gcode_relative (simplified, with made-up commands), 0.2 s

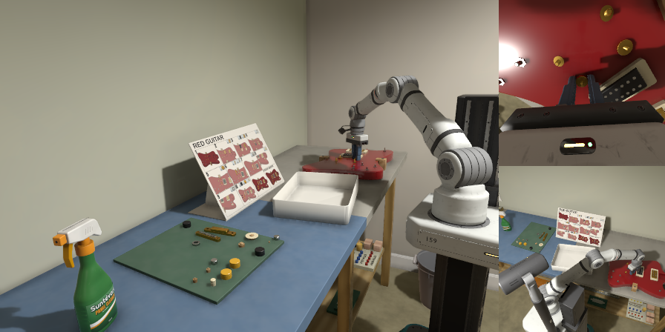R -379 -532 61, 0 0 -100, -45 -89 0, 20. Base. Camera 1204 181 501, -71 -65 -26, -66 75 -5

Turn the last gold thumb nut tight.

G91 G1 X0.0 Y0.0 Z0.0 A0.0 B0.0 C-24.0 S14.0
